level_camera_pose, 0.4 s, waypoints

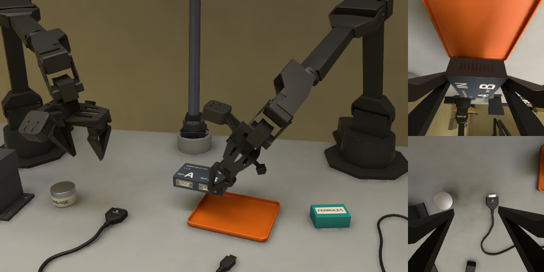R -249 358 741, 9 98 16, 93 -3 -36, 66. L 20 419 737, -54 80 24, -39 1 -92, 65. Camera 503, -1 40 92, 100 2 0
R438590435509598516593497464066 L505605434446580524461501408065

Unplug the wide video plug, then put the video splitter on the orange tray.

R438590435508598516593498464066 L518608429446581524461502408060
